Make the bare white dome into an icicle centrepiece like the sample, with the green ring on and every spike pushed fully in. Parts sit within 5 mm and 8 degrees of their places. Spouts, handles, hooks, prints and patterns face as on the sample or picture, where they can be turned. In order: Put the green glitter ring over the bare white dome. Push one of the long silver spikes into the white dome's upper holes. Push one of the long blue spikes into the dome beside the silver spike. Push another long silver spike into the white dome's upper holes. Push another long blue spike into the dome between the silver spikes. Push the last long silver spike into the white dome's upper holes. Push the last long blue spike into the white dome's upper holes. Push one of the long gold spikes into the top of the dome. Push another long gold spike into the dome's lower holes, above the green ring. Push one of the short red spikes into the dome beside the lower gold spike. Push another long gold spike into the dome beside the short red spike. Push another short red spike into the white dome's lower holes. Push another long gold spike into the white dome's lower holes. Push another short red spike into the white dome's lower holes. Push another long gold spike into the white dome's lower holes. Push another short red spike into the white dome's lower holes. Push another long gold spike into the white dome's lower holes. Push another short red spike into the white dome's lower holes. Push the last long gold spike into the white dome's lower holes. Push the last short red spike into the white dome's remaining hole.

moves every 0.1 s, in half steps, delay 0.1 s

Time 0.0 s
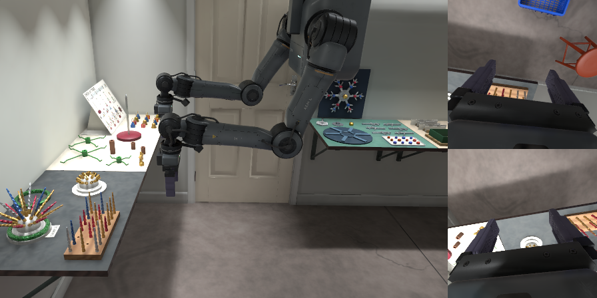C523 R441638615500600500501500400094e529596632 L458650517500600500501500400094e548605516

hold
B500500498
B501500493
B502500485
B503499478
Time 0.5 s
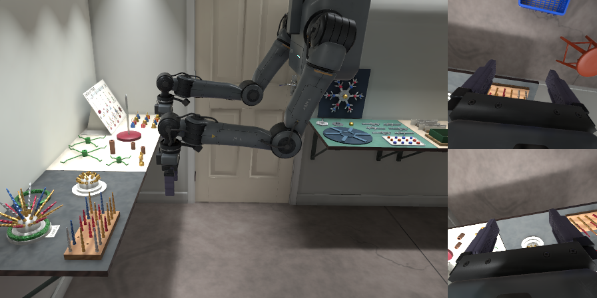C523 R441638618500600500498500400094e530596633 L456650520500600500499500400094e546605517

B504499471
B504499464
B505499457
B506499451
